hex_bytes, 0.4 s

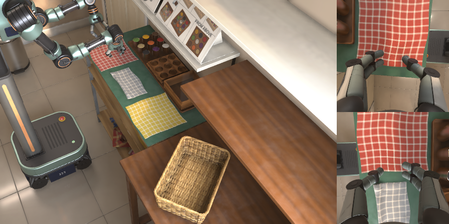R -281 1392 1656, -12 92 36, 86 -8 50, 40, tips 0 -29 146, 12 28 147, -12 28 147. L -384 1392 1832, 26 92 -29, -86 9 -50, 40, tips 0 29 145, 12 -28 146, -12 -28 146. Base. Camera 1484, 2 76 65, 100 -3 0

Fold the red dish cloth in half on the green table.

7EB8007FA800800800ADE800800800800800800800800800815800805800800800AEA80080080080080080080080080080188A806
